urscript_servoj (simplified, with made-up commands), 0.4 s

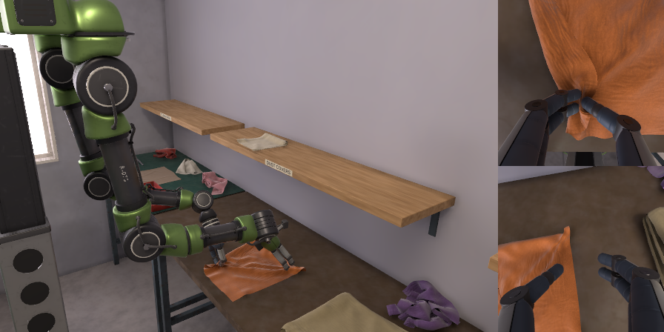R joints 8 1 87 46 -67 64, 588 -214 888, 53 -4 -85, -8 -100 0, 50, tips 0 -34 145, 12 33 147, -12 33 147. L joints -24 4 76 37 -64 91, 471 -2 805, 18 3 -98, -12 -99 -5, 1, tips 0 9 144, 12 -8 145, -12 -8 146. Torso joints 758. Base. Camera -126 -1083 1607, 52 79 -33, 83 -55 0
right: servoj([0.1395, 0.0196, 1.5215, 0.8083, -1.1739, 1.1176])
right: rq_move(154)
right: set_thumb([0.000, -0.034, 0.145])
right: set_index([0.012, 0.033, 0.147])
right: set_middle([-0.012, 0.033, 0.147])
left: servoj([-0.4161, 0.0619, 1.3273, 0.6456, -1.1096, 1.5893])
left: rq_move(254)
left: set_thumb([0.000, 0.009, 0.144])
left: set_index([0.012, -0.008, 0.145])
left: set_middle([-0.012, -0.008, 0.146])
set_torso([0.758])
set_base([0.000, 0.000, 0.0000])

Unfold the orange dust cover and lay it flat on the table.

right: rq_move(153)
right: set_thumb([0.000, -0.035, 0.145])
right: set_index([0.012, 0.033, 0.146])
right: set_middle([-0.012, 0.032, 0.147])
left: servoj([-0.4107, 0.0325, 1.4376, 0.6098, -1.1731, 1.6471])
left: rq_move(255)
left: set_thumb([0.000, 0.006, 0.143])
left: set_index([0.012, -0.005, 0.144])
left: set_middle([-0.012, -0.006, 0.145])
set_base([0.000, 0.000, 0.0001])
